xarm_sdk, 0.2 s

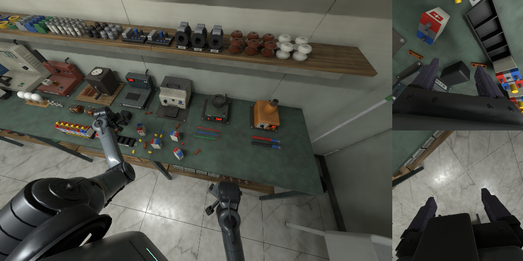R 320 -24 1067, 0 0 -100, 0 -100 0, 94. L 301 747 1034, 21 23 -95, -93 36 -12, 73. Base. Camera 213 41 1794, 40 31 -86, 60 -80 0
right.set_servo_cartesian([320.4, -24.2, 1066.9, 180.0, 0.0, 0.0])
right.set_gripper_position(850)
left.set_servo_cartesian([300.8, 746.9, 1033.8, -173.0, 16.9, -109.3])
left.set_gripper_position(664)
base.move(0.0, 0.0, 0.0)

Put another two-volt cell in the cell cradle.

right.set_servo_cartesian([320.6, -23.9, 1066.9, 180.0, 0.0, 0.0])
left.set_servo_cartesian([318.5, 732.0, 1031.1, -171.2, 9.2, -91.4])
base.move(-0.1, 0.0, 0.0)
